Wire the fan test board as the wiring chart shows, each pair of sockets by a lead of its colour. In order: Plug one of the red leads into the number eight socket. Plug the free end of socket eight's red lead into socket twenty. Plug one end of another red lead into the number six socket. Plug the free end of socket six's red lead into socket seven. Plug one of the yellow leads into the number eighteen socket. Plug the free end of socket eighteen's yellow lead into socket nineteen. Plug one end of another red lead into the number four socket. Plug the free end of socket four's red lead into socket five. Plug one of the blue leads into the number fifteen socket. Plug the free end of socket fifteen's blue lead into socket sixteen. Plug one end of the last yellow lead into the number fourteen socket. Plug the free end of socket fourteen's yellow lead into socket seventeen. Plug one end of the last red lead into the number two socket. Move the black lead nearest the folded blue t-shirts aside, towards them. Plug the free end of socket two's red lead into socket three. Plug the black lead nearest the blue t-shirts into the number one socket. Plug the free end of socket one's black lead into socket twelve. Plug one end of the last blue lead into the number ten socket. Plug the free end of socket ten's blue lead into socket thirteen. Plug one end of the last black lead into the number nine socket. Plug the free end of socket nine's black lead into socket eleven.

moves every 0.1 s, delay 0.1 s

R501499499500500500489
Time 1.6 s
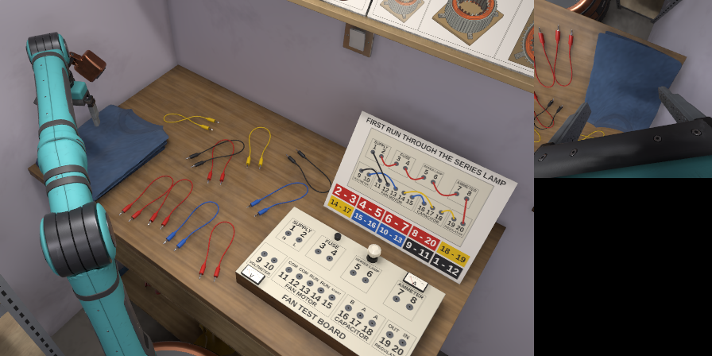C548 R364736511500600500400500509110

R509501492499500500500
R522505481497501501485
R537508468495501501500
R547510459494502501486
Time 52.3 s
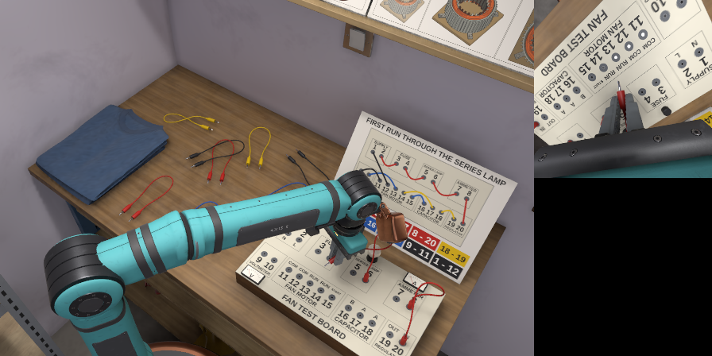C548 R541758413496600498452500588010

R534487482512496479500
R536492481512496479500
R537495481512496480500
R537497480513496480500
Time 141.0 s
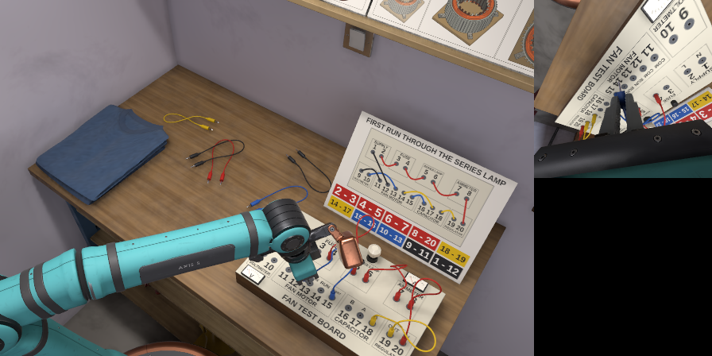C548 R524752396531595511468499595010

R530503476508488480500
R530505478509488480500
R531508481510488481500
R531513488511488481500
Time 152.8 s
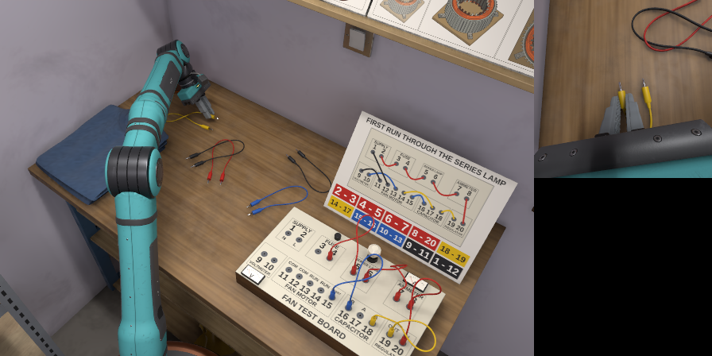C548 R450778570542589479456500410010

R505435487507500515500
R508432483508500517500
R509431480508500518500
R510432478508500518500
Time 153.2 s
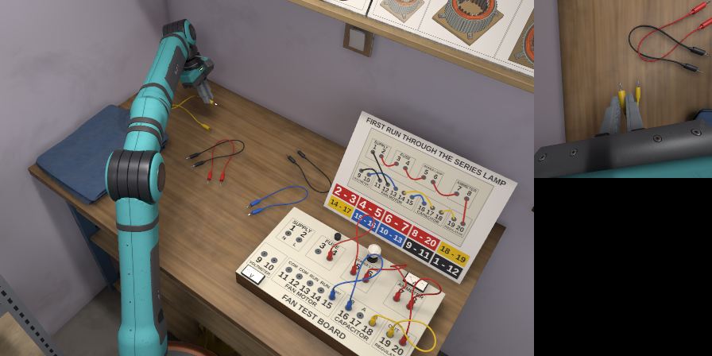C548 R451760567528595486456500410010

R510432477508500517500
R509437478507500516500
R508443480507500514500
R505461486504500510500
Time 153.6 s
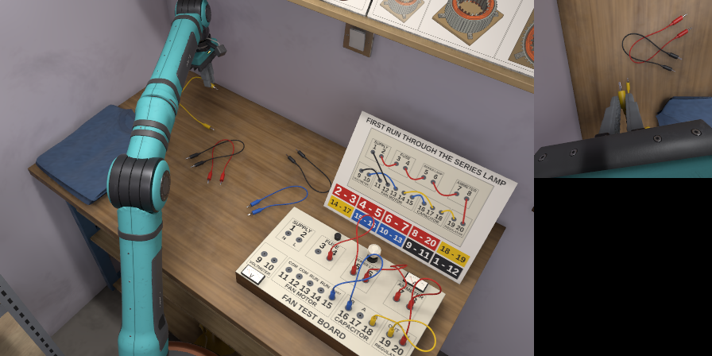C548 R454736559506600497456500410010

hold
hold
hold
hold
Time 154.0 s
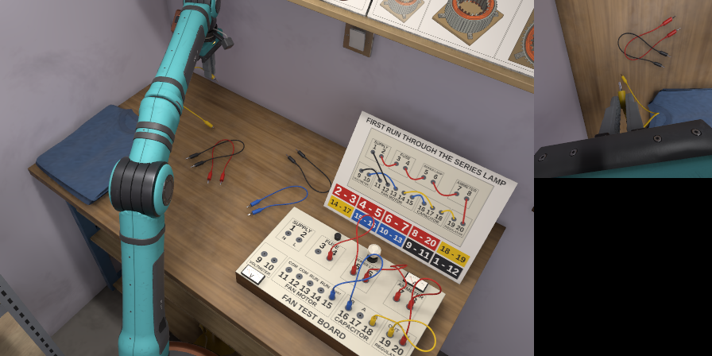C548 R455729557500600500456500410010

hold
hold
hold
hold
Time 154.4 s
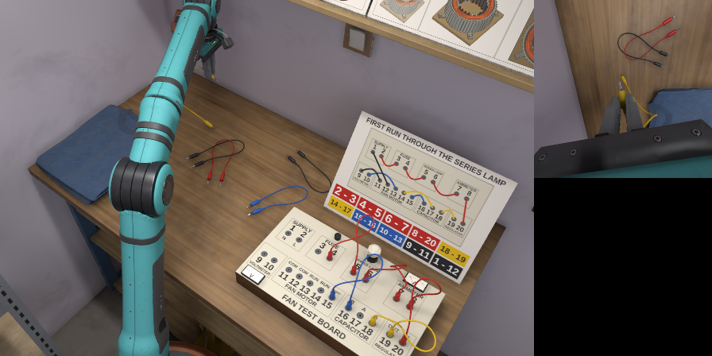C548 R455729556500600500456500410010

R499499498
hold
hold
hold
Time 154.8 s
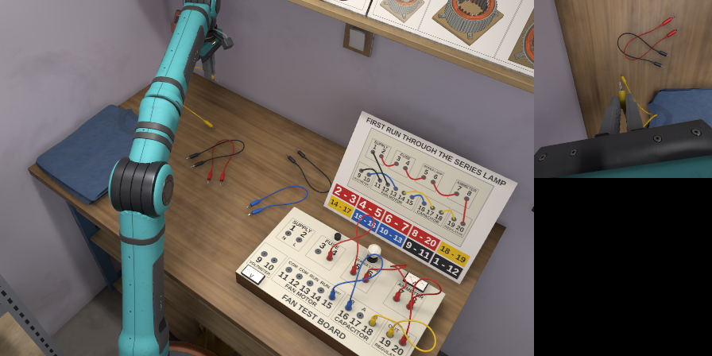C548 R455729556500600500456500410010

hold
R506498480501505501500
R513497460502511502500
R519495441503515503500
R522494434503517504500
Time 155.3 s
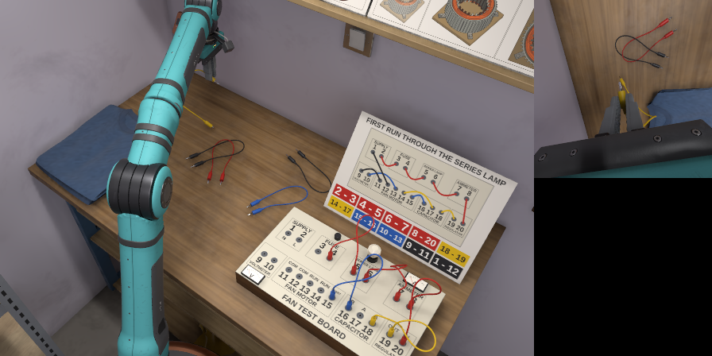C548 R457729549499600501450500413010

R523496432503518504500
R524496432503518504500
R523495431503518503500
R523493431503518503500
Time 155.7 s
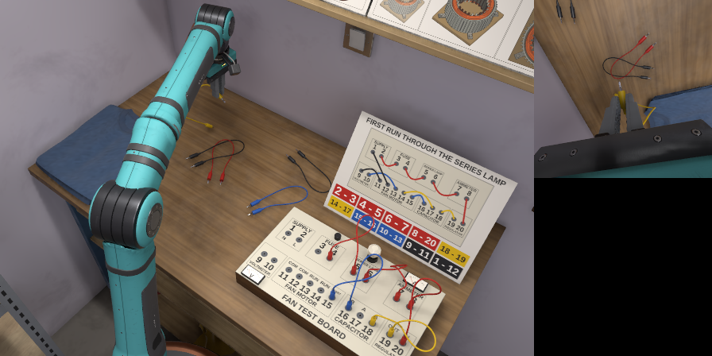C548 R465728527494600505433500425010

R523492432503518503500
R524491432503518503500
R523488432504518503500
R523485433504518502500
